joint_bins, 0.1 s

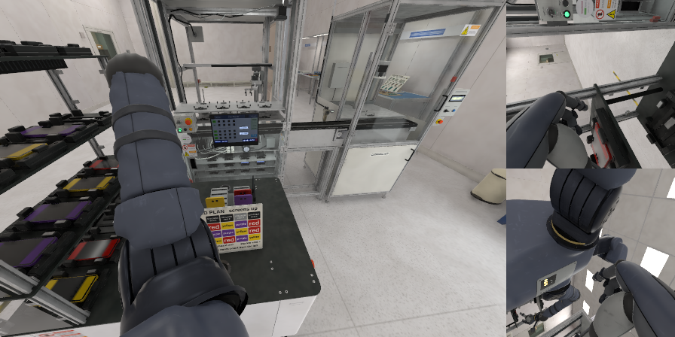R joints 27 82 -47 132 6 77 36, 227 -143 354, -14 98 -15, -59 4 80, 70, tips 15 -12 123, 15 101 125, 6 43 74, -10 40 66, -21 39 60. L joints -11 128 -83 81 70 -22 65, 13 887 264, -73 29 -62, -39 -92 3, 71, tips 15 12 123, 15 -105 124, 7 -44 74, -10 -40 66, -22 -39 59. Torso joints 763. Base. Head 57 34. Camera 98 75 643, 44 69 -57, 84 -54 0

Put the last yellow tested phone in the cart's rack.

128 128 128 128 128 128 128 185 128 128 128 128 128 128 128 128 128 128 128 128 128 128 128 131 130 128 136 125 135 125 189 128 128 128 128 128 128 128 128 128 128 128 128 128 128 128 128 128 128 128 128 128
